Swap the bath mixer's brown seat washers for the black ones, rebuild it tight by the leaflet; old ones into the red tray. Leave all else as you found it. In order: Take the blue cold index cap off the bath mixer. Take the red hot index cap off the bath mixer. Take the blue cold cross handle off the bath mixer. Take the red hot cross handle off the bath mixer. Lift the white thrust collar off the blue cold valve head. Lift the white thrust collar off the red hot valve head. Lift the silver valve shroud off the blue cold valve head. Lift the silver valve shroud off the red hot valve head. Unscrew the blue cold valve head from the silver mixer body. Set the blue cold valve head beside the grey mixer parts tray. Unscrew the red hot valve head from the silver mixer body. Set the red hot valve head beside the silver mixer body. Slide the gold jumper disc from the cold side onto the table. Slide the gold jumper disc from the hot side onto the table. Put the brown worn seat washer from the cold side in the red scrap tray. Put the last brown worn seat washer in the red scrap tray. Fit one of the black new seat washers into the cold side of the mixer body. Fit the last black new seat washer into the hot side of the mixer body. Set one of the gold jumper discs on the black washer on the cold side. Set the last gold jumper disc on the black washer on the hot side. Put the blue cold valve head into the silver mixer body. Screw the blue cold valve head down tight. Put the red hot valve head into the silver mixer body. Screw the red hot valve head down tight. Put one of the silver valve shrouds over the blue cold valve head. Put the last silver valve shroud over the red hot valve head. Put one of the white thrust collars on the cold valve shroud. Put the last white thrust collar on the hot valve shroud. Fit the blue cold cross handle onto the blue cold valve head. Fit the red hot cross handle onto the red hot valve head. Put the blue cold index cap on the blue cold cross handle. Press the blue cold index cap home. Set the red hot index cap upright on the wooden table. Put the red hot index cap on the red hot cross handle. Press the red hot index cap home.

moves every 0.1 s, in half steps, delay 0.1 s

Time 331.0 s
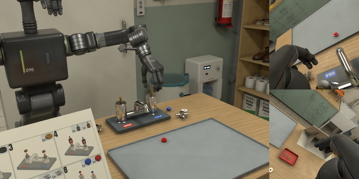C520 R429516500500600500546500411096t515488623i521606624m504606625r487607622l472604602e350507508 L516600532499600500437500578054t515488624i523419625m506419626r490460566l478460558e502557629

L608504540499476497500
L608504540499476497500
L603512539501478498500
L596522536500478500500
L572550528498484499500
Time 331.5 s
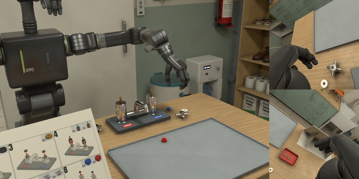C520 R429515500500600500546500411096t515488623i521606624m504606625r487607622l472604602e350507508 L544603542499600500423499564054t515488624i523418625m506419626r490460566l478460560e501560633

L546572518499490497500e503508499
L522592510501494498500e503506495
L504592501
L497578501
L496550499
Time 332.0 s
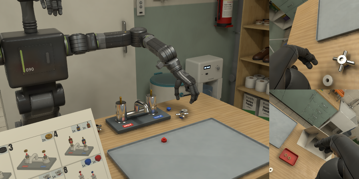C520 R429516500500600500546500411096t515488623i521606624m504606625r487607622l472604602e350507508 L553624546499600500418499558054t515488624i523418625m506419626r490460566l478460560e502562632

L497522501
hold
hold
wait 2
Lt500503501i499497501m500505498
Lt500510501i497488501m499521488
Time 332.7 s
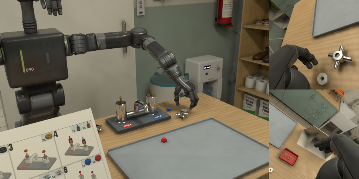C520 R429515500500600500546500411096t515488623i521606624m504606625r487607622l472604602e350507508 L553629546500600500418500558054t515488624i523418626m506419625r490460566l478460560e502563631

Lt500518500i494481500m499534469
Lt500520498i494482497m500529461
Li495489497m501514465
L497498501m501504484
Lm501502493
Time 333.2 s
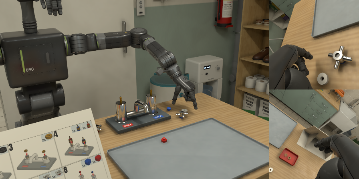C520 R429515500500600500546500411096t515488623i521606624m504606625r487607622l472604602e350507508 L553629546500600500418500558070t515511623i516395624m506456579r490460566l478460560e502563631

Lm500500496
Li500504501
Lt500494501i500513502
Lt500489501i500517496
Lt500488501i500514493
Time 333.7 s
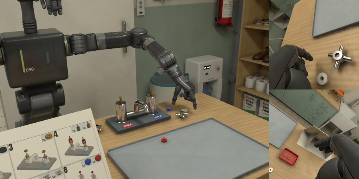C520 R429515500500600500546500411096t515488623i521606624m504606625r487607622l472604602e350507508 L553629546500600500418500558062t515508624i515404625m506457574r490460566l478460560e502563631

Lt500490498i500511486
Lt500490492i501511487
Lt500487484i501511491
Lt501490485i501503497
Lt501489490i500503499
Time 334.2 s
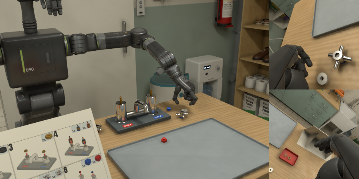C520 R429515500500600500546500411096t515488623i521606624m504606625r487607622l472604602e350507508 L553629546500600500418500558031t516487613i516426608m506457574r490460566l478460560e502563631

Lt499499501i500504499
Lt499503502i500501500
Lt500499498i500501500
Lt501498496
hold
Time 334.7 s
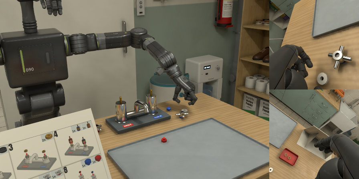C520 R429515500500600500546500411096t515488623i521606624m504606625r487607622l472604602e350507508 L553629546500600500418500558025t516483608i517428608m506457574r490460566l478460560e502563631

Lt501496499
Lt500494499i501505498m500500499r500500499l501500499
Lt500501500i500501500l501500500
Lt500501500m500500501r499500500
Lt500500501i499498501m500500501r500500501
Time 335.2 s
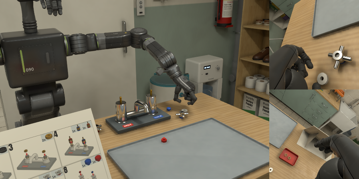C520 R429515500500600500546500411096t515488623i521606624m504606625r487607622l472604602e350507508 L553629546500600500418500558021t517479606i517430607m506457573r490460565l479460559e502563631

hold
Li500499500
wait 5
L499508502
L499520504
L499536504
L499542502498500499500
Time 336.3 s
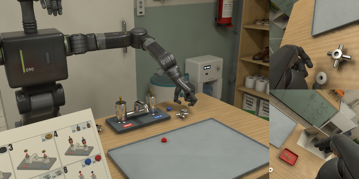C520 R429515500500600500546500411096t515488623i521606624m504606625r487607622l472604602e350507508 L553631546500600500419500558020t516478607i517428607m506457574r490460566l479461560e502564630

L499536502
L499522502t500497500i500503500
L497508501t501495500i501505500
L497502501500498500500
Li501505501
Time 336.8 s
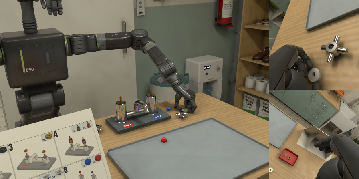C520 R429515500500600500546500411096t515488623i521606624m504606625r487607622l472604602e350507508 L554639546500600499419500558017t517476607i517431607m506457574r490460566l479461560e503565629

Li500504501
Lt500502500i499500500
Lt500499499i500501499m500500499r500500499l500500499
Lt500497498i501503498m500500497r500500497l500500497
hold
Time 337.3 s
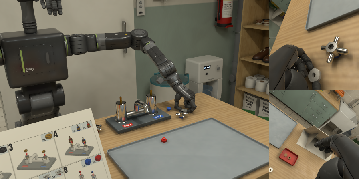C520 R429516500500600500546500411096t515488623i521606624m504606625r487607622l472604602e350507508 L554639546500600499418500557014t517475606i517434607m506457574r490460566l479460559e503565629

L497494501t500496499i500505499m500500497r500500497l501500497
L497486501m500500497r500500497
L497480501m500500497r500500497l501499498
L497478501m500500497r500500497l500500498
L497478501
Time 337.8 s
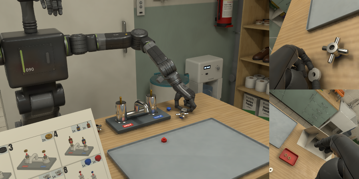C520 R429516500500600500546500411096t515488623i521606624m504606625r487607622l472604602e350507508 L554638546500600500418500557012t517472606i517435607m506457569r490460561l479460555e503565629

L497478501i501505498m501500497r500500497l500500498
L497484501
Lm500500497r499499498l500499498
hold
hold
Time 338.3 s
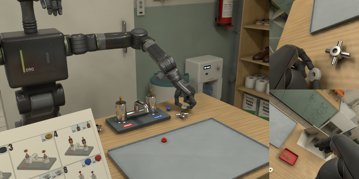C520 R429515500500600500546500411096t515488623i521606624m504606625r487607622l472604602e350507508 L554634546500600500418500557012t517472606i518435608m507457565r490460558l479460552e502565630

L494482498m500499499r500499499l500499499
L488464497501502498500
L467444492501506498500
L441432488500510500500r500498499
L420428483500512500500
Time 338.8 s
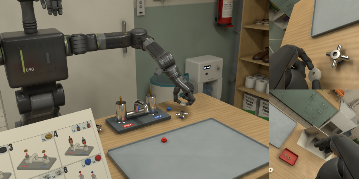C520 R429516500500600500546500411096t515488623i521606624m504606625r487607622l472604602e350507508 L551628545500600500419500559012t517472606i518435608m506456563r490459556l478458551e502564632

L408432480500514500500
L403434480502516501500
L404436478502516501500e499486502
Re501496503 L407438477502516501500e501482496
L415444480502516501500
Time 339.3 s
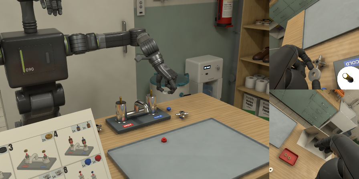C520 R429515500500600500546500411096t515488623i521606624m504606625r487607622l472604602e350507508 L529611540501600500427501568012t517472606i518435608m506456563r490457556l478458551e501562636

L433456485502512501500
L456470490500508500500
L479484496
hold
hold
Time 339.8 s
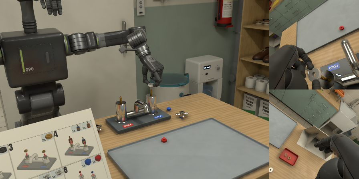C520 R429515500500600500547500411096t515488623i521606624m504606625r487607622l472604602e350507508 L515602537501600500433501575012t517472606i518435608m506456563r490457556l478458551e501560634

hold
hold
L496510499
L493522500499500502500
L494526501
L497522501
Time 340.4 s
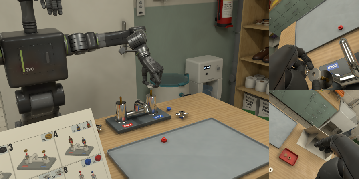C520 R429515500500600500546500411096t515488623i521606624m504606625r487607622l472604602e350507508 L514604536500600500434500575012t517472606i518435608m506456563r490457556l478458551e501560634

L497524501
L497528501
L497532501
L497524501
L496512499
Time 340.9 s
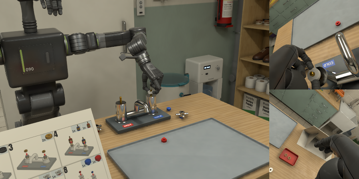C520 R429515500500600500546500411096t515488623i521606624m504606625r487607622l472604602e350507508 L514611536500600500433500575012t517472606i518435607m506456563r490457556l478458551e501562634

hold
hold
L497498501
hold
Lt500499500i501503499
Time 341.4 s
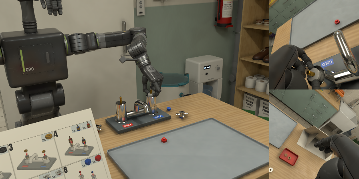C520 R429515500500600500547500411096t515488623i521606624m504606625r487607622l472604602e349507508 L514613536500600500433500575012t517472606i518435607m506456563r490457556l478458551e501562634

L497498501500498500500t499500500i500501500
Lt500501500i500499500
Lt500502500i499498500
L497490501t500503500i500498500
L497474501t500503501i500497500
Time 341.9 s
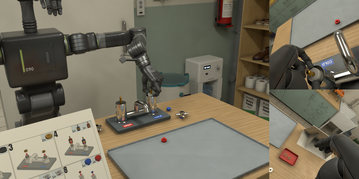C520 R429515500500600500546500411096t515488623i521606624m504606625r487607622l472604602e349507508 L514613536500600500433500574014t516473606i517433608m506456563r490457556l478458551e501562634

L493452496500502500500t500503500i500497500
L486434493500504500500m500501505r500501502l500501501
L469436482500508500500m500502507r500502506l501502505
L447456468500514500500t500501500m500501507r500501505l500501504e504476469
L427482455501520498500m500500506r500501503l500501503e505470456
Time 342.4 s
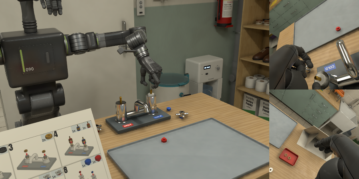C520 R429515500500600500546500411096t515488623i521606624m504606625r487607622l472604602e349507508 L511602535499600499435500576019t516477606i517429608m506457567r490458558l478460553e502560632

L412504447501524498500m500499504r500502504l501502503
L406518443500526500500
L402522441499528502500l501501502
L401524440499528502500m500500501r500500502l500500501
L401522443500528500500e498486420
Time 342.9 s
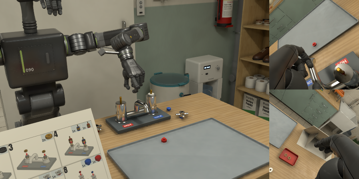C520 R429515500500600500546500411096t515488623i521606624m504606625r487607622l472604602e350507508 L490603521500600500453500588020t517478606i517429608m506456574r490461564l479462558e503554618

L401522443500528500500r500499501l500499501e493484416
L404520442500528500500e490488417
L404522442499528502500l500499501e483492412
L402520441497528501500
L403526444497526501500
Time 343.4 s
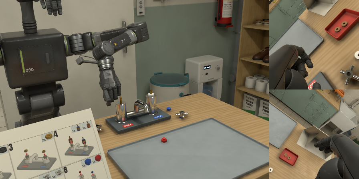C520 R429515500500600500546500411096t515488623i521606624m504606625r487607622l472604602e350507508 L466609505500600501476499597020t517478606i517429608m506457574r490460566l479461559e502550595

L406534446500526500500
L423546454500522500500e471520424
L444562468497514501500e478526445
L468566484497508501500
L484554495
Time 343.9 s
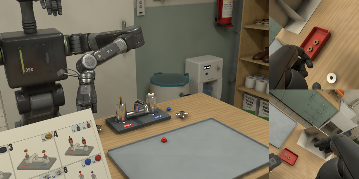C520 R429516499500600500546500411096t515488623i521606624m504606625r487607622l472604602e350507508 L445620492500600500496500600020t517478606i517429608m506457574r490460566l479461559e495554574

L496532499
L499514502
L499502502500500500500
hold
hold
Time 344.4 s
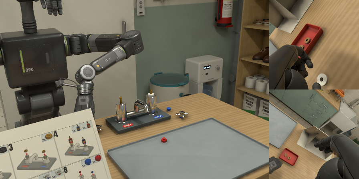C520 R429515500500600500546500411096t515488623i521606624m504606625r487607622l472604602e350507509 L443629491500600500498500600020t517478606i517429608m506457574r490460566l479461559e494559572

L502508501
L504522501
L503538502
L502544501
L499538502
